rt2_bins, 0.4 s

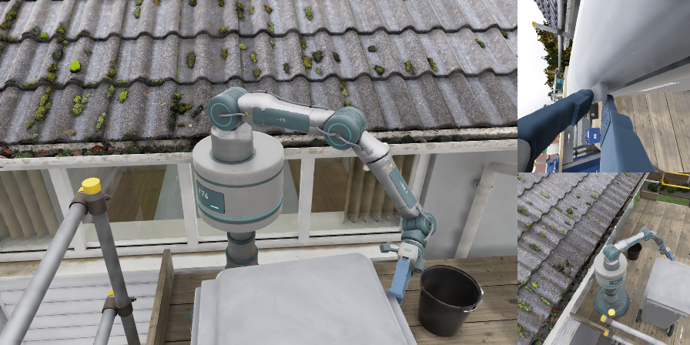R 114 710 886, 89 18 -41, -42 1 -91, 18. Camera 943 933 1775, -64 -56 -52, -66 75 -1

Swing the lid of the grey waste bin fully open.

0 140 117 212 154 148 114 255
